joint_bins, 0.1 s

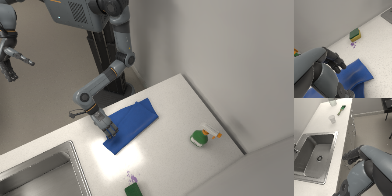R joints 45 62 -26 133 -123 90 -44, 476 -66 1264, 33 69 -65, 61 -68 -41, 96, tips 17 -13 122, 29 106 124, 6 107 125, -18 107 121. L joints 9 12 -21 92 -35 -92 85, 549 303 984, 10 20 -98, -42 -88 -22, 53, tips 17 -11 124, 27 -81 125, 6 -81 125, -16 -81 121. Torso joints 835. Camera 780 560 1890, -47 -11 -88, -28 96 3

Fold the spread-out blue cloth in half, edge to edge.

128 128 128 128 128 128 128 255 128 128 128 128 128 128 128 128 128 128 128 128 135 128 134 121 135 127 124 140 128 128 128 128 128 128 128 128 128 128 128 128 128
